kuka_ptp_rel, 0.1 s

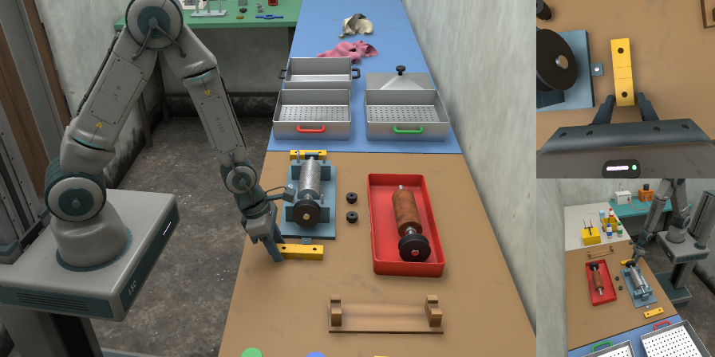R joints -31 29 -12 138 -6 -6 23, 451 121 868, 35 3 -94, 9 -100 0, 42. Torso joints 545. Camera 646 -730 1647, -20 81 -55, 98 20 -5

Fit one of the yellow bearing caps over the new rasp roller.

PTP_REL {A1 -1.34, A2 0.19, A3 -1.08, A4 -0.14, A5 0.47, A6 0.26, A7 -0.05}
GRIP(2.3)
